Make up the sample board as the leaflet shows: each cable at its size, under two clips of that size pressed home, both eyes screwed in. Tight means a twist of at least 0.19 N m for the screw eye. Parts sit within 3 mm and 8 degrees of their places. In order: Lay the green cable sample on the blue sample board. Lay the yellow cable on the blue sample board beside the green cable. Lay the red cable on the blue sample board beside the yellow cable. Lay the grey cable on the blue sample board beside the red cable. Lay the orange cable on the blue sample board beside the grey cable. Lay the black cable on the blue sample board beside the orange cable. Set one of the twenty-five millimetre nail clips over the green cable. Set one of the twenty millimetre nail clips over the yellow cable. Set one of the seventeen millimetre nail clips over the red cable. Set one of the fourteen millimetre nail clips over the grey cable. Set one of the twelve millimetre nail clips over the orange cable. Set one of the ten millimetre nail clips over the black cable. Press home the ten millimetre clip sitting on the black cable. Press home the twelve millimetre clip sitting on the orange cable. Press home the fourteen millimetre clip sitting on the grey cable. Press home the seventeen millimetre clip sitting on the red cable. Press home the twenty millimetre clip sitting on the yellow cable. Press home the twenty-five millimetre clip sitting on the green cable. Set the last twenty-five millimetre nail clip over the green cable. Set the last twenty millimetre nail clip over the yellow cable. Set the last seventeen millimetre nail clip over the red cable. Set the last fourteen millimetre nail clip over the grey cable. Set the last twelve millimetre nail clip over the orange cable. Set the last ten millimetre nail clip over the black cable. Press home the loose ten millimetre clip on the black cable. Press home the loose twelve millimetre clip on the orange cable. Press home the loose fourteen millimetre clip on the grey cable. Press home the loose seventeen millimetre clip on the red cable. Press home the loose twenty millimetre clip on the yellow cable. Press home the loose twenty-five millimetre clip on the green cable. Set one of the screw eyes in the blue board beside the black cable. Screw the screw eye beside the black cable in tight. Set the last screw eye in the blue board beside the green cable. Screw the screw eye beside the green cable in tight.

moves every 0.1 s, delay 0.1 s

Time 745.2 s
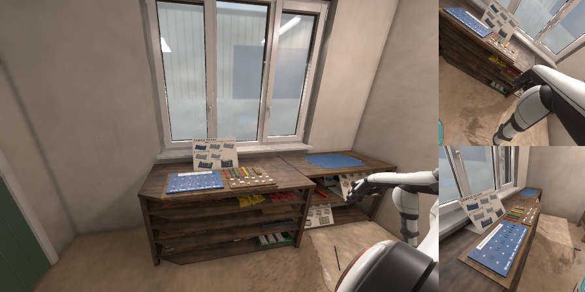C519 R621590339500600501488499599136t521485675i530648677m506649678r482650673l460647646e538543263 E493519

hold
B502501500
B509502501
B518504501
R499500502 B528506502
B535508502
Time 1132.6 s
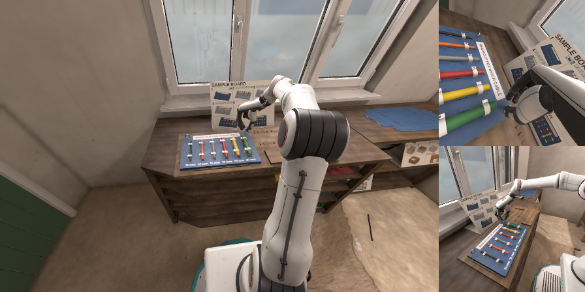C542 R536624430501600501419500558017t520547677i530584678m506587677r486557594l470556585e545548314 E493542

R501512498499488501500
R501512499
R501510499
hold
hold
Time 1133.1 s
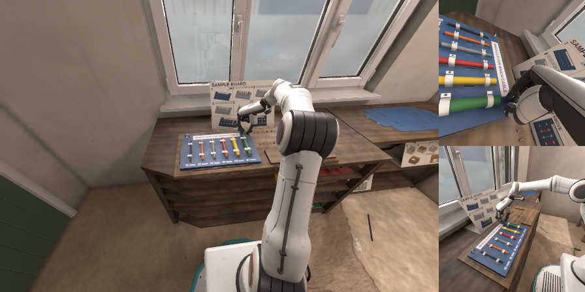C542 R536630430500600500413500549017t520547677i530584678m506587677r486557594l470556585e546551318 E493542

hold
hold
hold
R499499499
hold
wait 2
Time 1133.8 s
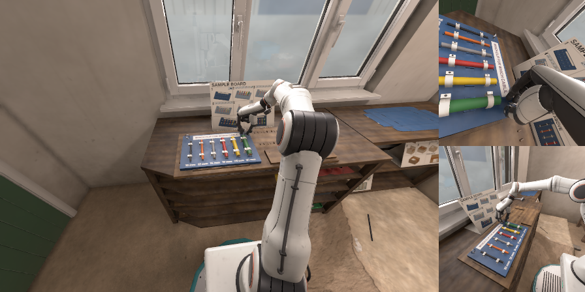C542 R536630430500600500413500550017t520547677i530584678m506587677r486557594l470556585e546551317 E493542

Rt501510499m500493498
hold
Rt501511499m500493498
Rt501512498m500493498
R499499500t501513497m500493498
Rt502516496
Rt502519494m500492497
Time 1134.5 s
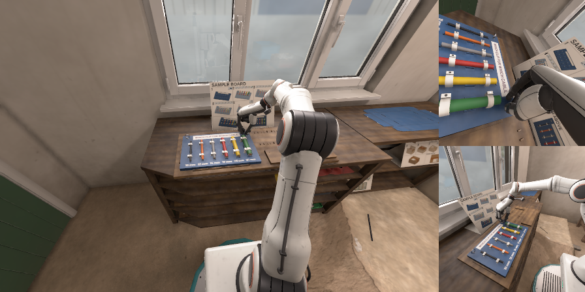C542 R536630430500600500413500549005t521555677i530584678m506579676r486557594l470556585e546551318 E493542

Rt502519494m500491496
Rt502518493m500491495
Rm501491495
hold
hold
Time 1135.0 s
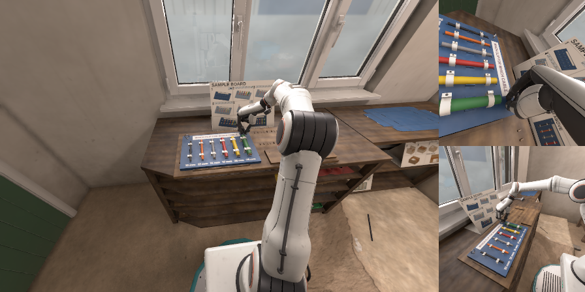C542 R536630430501600500413501549000t522562675i530584678m506577675r486557594l470556585e546551318 E493542

R498498500500509500500
R497498500500518500500
R497498500501525500500
R497499501501530500500
R497499501501531500500
